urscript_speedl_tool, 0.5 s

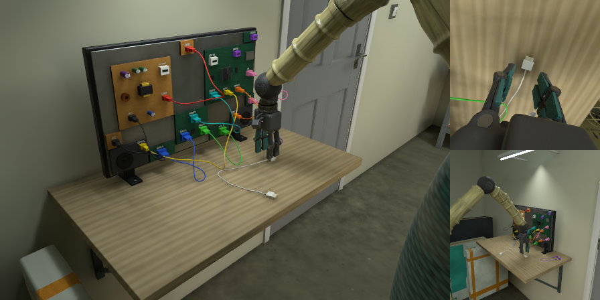R 153 540 1079, 5 100 4, 59 0 -81, 47. Camera 589, 1 45 89, 100 -1 0

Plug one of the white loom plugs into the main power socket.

speedl(in_tool([-0.004, -0.001, 0.038, 0.01, 0.01, 0.00]), a=5)
rq_move(177)
